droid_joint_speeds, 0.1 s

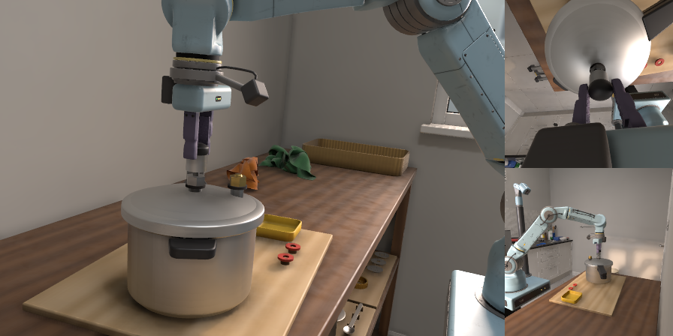R joints -27 35 15 70 -35 90 9, 539 336 226, 0 0 -100, 10 -99 0, 31. Torso joints 488. Camera 220 852 335, 40 -89 -21, -90 -42 8

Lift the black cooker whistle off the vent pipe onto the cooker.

[-0.01, -0.01, -0.01, -0.08, -0.04, 0.11, -0.05, 0.66, 0.000]
